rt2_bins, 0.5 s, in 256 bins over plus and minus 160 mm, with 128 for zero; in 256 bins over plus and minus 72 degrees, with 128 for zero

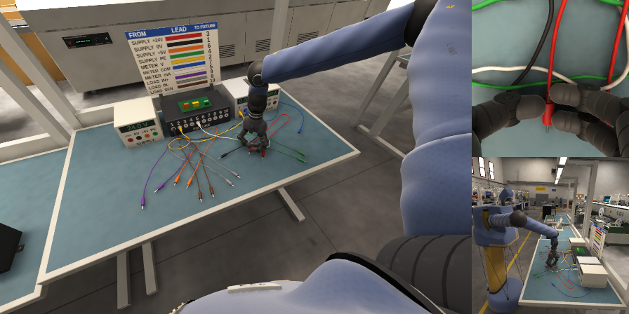R 717 -263 8, -6 4 -100, -63 -78 1, 4, tips 0 -16 159, 15 8 160, -15 12 160. Base. Head -15 48. Camera 133 -27 642, 64 -17 -75, -26 -97 0

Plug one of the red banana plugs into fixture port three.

0 128 128 128 128 128 128 255 128 131 127 128 126 127 128 126 127 128 128 128 128 128
